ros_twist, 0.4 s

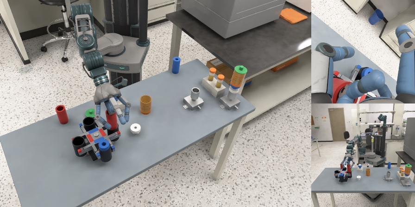R 730 252 206, 56 52 -64, 67 -74 0, 55, tips 0 -37 157, 93 0 158, 0 37 157, 24 0 97. Base. Camera 1386 514 1055, -68 -11 -73, -21 98 4

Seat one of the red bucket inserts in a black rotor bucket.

twist: {linear: {x: 0.002, y: 0.000, z: -0.074}, angular: {x: 0.00, y: 0.00, z: 0.00}}
gripper: {position: 0.055}
thumb: {thumb_x: 0.000, thumb_y: 0.000, thumb_z: 0.000}
index: {index_x: 0.000, index_y: 0.000, index_z: 0.000}
middle: {middle_x: 0.000, middle_y: 0.000, middle_z: 0.000}
ring: {ring_x: -0.007, ring_y: 0.000, ring_z: 0.010}
cmd_vel: {linear: {x: 0.000, y: 0.000}, angular: {z: 0.000}}
